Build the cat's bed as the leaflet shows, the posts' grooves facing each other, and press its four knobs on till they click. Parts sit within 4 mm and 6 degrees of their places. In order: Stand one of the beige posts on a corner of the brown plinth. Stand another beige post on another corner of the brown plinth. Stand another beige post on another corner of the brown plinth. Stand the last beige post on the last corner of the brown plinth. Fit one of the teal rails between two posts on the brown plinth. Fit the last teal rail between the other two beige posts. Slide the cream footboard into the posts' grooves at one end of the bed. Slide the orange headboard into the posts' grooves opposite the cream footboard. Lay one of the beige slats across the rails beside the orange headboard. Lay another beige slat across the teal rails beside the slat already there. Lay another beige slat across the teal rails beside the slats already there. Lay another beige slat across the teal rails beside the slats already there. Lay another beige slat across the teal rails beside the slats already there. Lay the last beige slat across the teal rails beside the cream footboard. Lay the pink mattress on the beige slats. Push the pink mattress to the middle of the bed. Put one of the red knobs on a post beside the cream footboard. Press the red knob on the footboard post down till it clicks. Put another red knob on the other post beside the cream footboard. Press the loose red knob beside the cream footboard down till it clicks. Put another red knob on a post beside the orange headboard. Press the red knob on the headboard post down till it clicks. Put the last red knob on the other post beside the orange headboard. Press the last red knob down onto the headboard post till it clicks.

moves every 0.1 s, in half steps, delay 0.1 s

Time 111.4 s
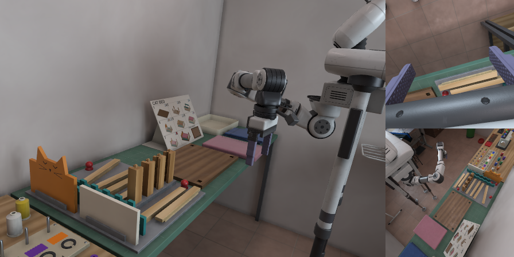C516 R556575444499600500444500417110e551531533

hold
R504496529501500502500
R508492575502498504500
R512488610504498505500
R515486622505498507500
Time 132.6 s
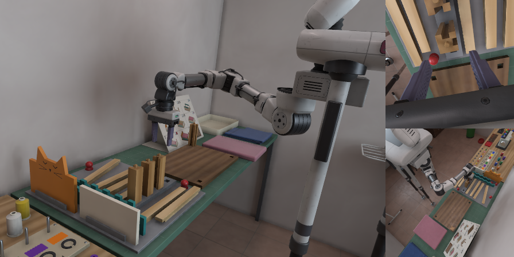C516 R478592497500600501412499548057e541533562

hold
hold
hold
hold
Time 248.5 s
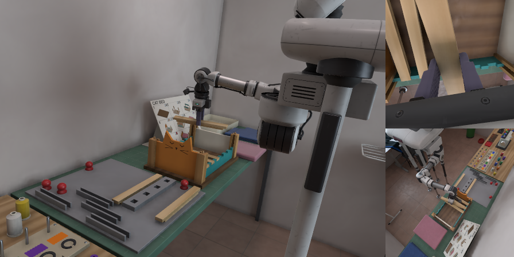C516 R519589581508598516542482589029e593541529

R507596536504514498500
R498610512
R496602500
R497578497
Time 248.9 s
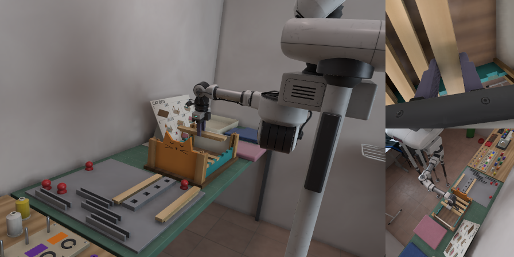C516 R520608586510598517547480586029e592551530

R498542496
R499514498
hold
hold
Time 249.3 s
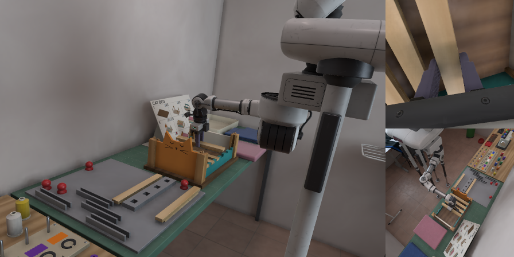C516 R520616586510598517547480586029e592554530

R500512500
R500524500
R500524500
R500516500
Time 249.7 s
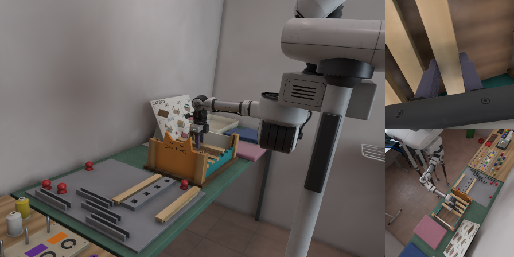C516 R520619586510598517547480586029e592556530

R499510498
R498506496
R498504496
R499504498498500501500
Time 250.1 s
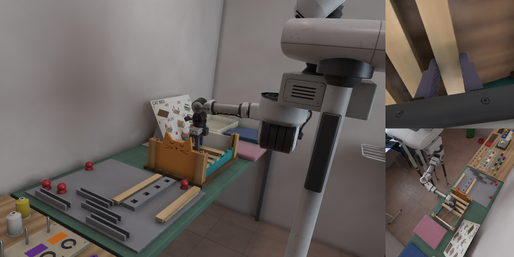C516 R520622586510598517547480586029e592557530

R499508498490500507500
R497510499481500510500
R500512500479500511500
R500510500481500510500
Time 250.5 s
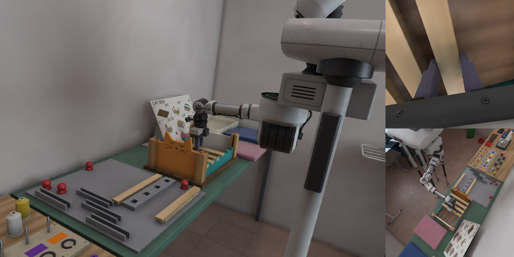C516 R520623586505600508548491587029e591560530

hold
R500500500497502503500
hold
R500500500500500500500
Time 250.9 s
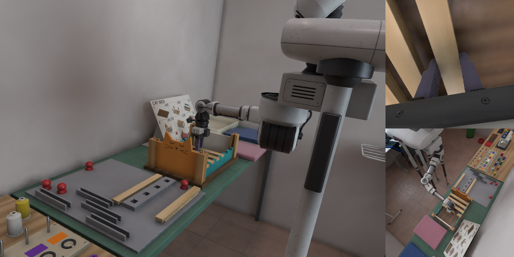C516 R520624585500600501548499588029e591561530

R500502500500500500511
hold
hold
hold
R500500500
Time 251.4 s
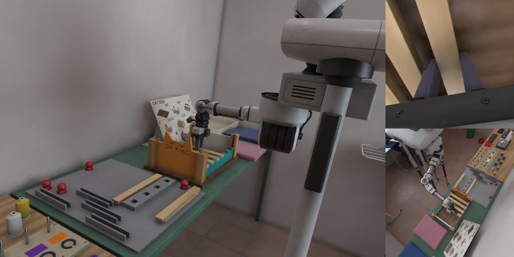C516 R520624585500600500548499588040e591561530

hold
hold
hold
R500474500
R502446499e504482500
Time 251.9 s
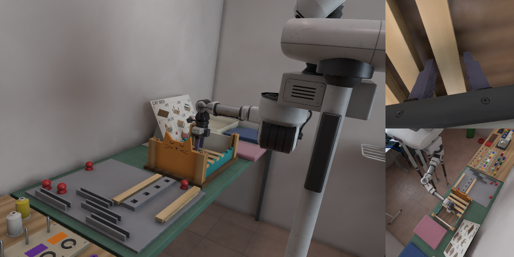C516 R520623585500600501548499588040e591560530

R507420491500504500500
R514408477500512500504
R527414445500528500500
R537430413500542500500
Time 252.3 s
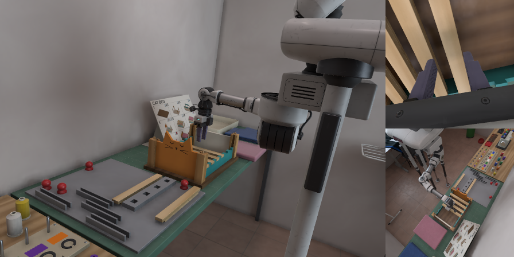C516 R523604579500600501557499582040e598552528

R540454390498552501500
R537472378498558501500
R526486372497562499500
R515494367497564499500
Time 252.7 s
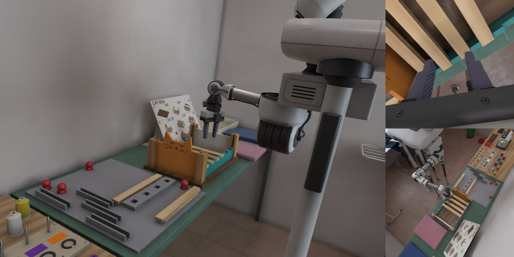C516 R531597554500600502586499551044e614549520

R502498367498564501500
R489500368498566501500e519498488
R473500370497566499500
R461504373497564499500
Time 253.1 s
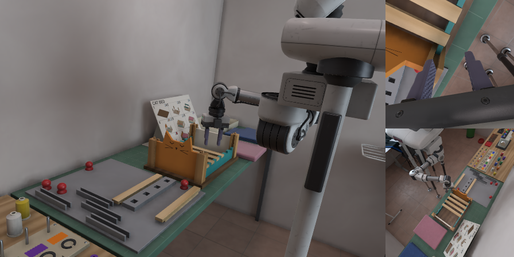C516 R529597525500600502600499505044e619547517

R449512376498562501500
R443522381498558501500
R442540399498550501500
R449562420498540501500
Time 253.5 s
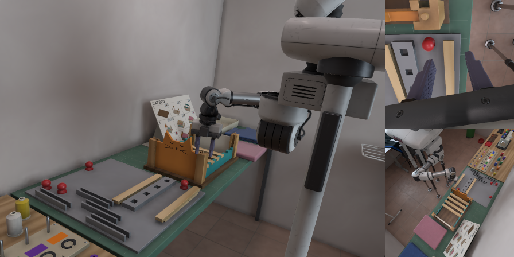C516 R518602501501600502593500463044e604543525

R466590451498524501500
R485608480498510501500e471562514
R497602493
R498582496
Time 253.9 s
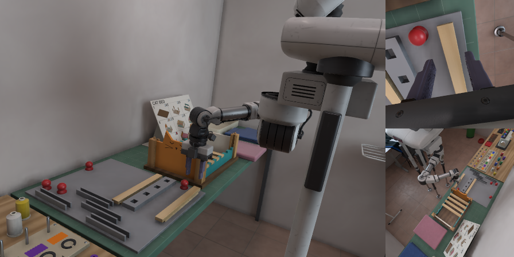C516 R514625494501600501588500453044e596554529

R500546500
hold
hold
hold
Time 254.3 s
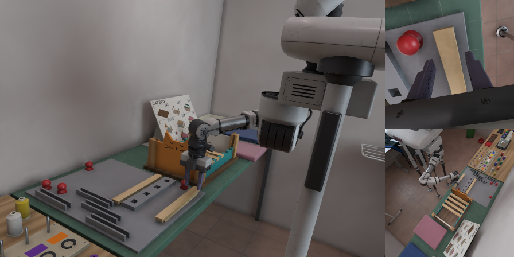C516 R513629495500600501588500453044e595556529

R485494476
R473490451
R467488438
R465490437
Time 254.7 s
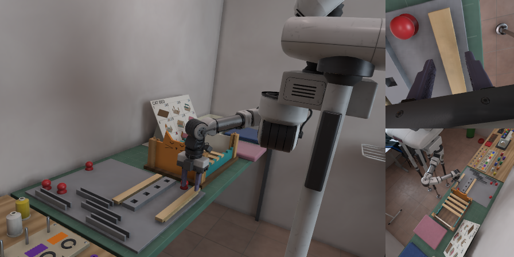C516 R509627486500600502588500453044e585558531

R467504438
R471520447
R481532467
R491538484
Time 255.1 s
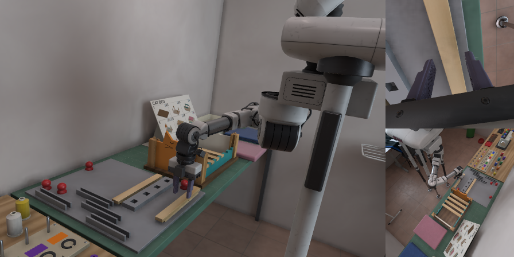C516 R503631475500600502588501453044e571562533

R498538494
R500532500
R501518502
R500506500
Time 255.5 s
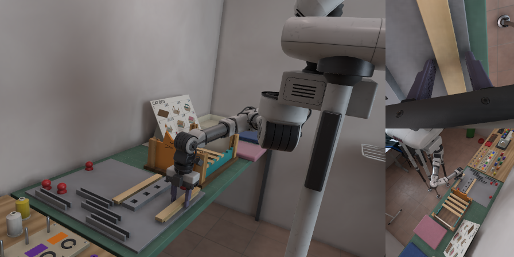C516 R502637475500600502588501453044e570565532

hold
R500500500500500500460
R500500500500500500460
R500500500500500500460
hold
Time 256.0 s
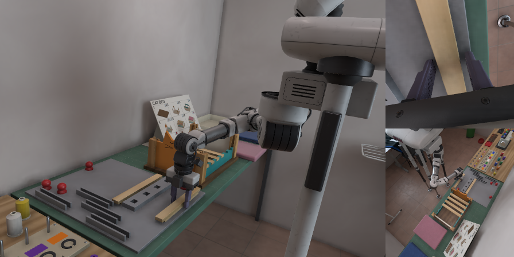C516 R502637475500600502588501453036e570565532

R500500500500500500464
hold
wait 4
R500474500
R501446502
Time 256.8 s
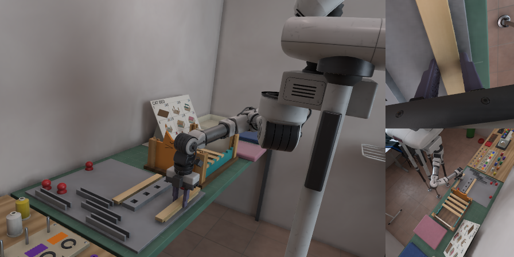C516 R502637474500600502588500453029e570564532

R501420502
R501402502
R501388502
R505382507499498498500
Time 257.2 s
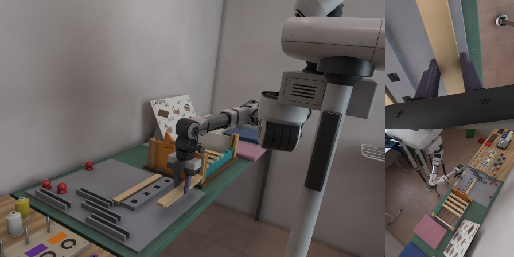C516 R502618475500600502588501453029e571554533

R517394525499490498500e538454497
R534414549497482499500e570478490
R549442575497472497500e600498484
R560466594498462494500e617486474
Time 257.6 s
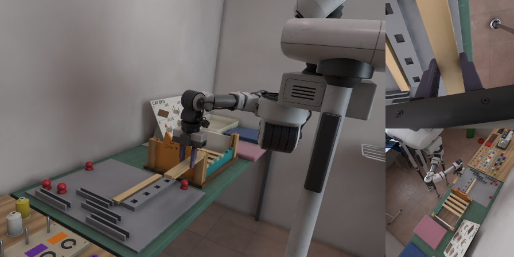C516 R507597482501600501592499462029e585547531

R562486606499458494500e616484466
R558496612500458496500e601486461
R553506614500456496500e586478461
R549512616502456495500e562486467
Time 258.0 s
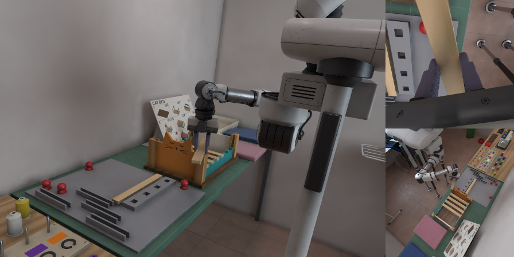C516 R520594505505600500600495492029e608544523

R542512619504456494500
R534512622502454495500
R529512625502454495500
R523512625504456494500
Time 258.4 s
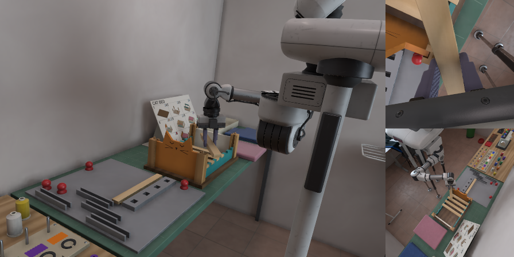C516 R529596531509600502596491526029e614545520

R515512626506456493500
R508512627505454496500
R500514628505454496500
R494516629507456495500
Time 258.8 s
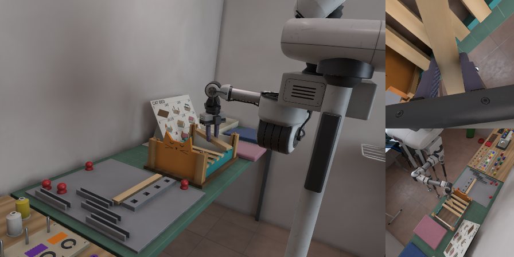C516 R533599558511599507582487556029e610546523

R489520627507456495500
R482528623507458497500
R478542616506460498500
R476556602506466498500
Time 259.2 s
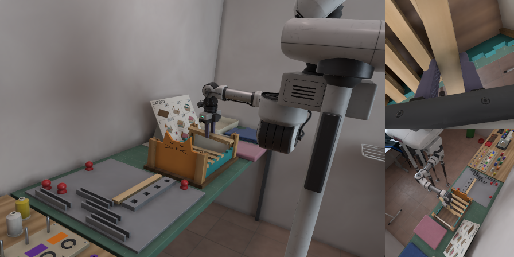C516 R530603585511598514560483578029e598548528

R481562569506476498500
R487558536504486500500
R493536514
hold
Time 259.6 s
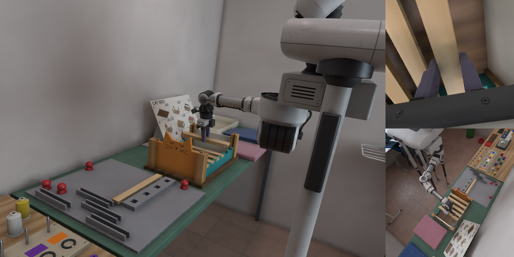C516 R527615598509598517547481586029e591554530

hold
hold
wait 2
R498500501
hold
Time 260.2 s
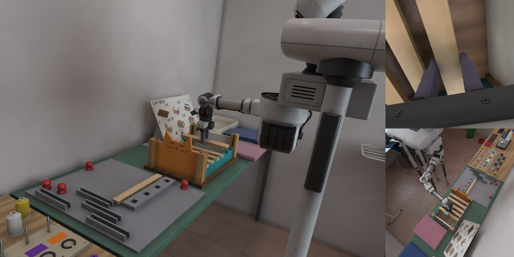C516 R527616598509598518547480586029e591554530

hold
R499500498
hold
R500500500
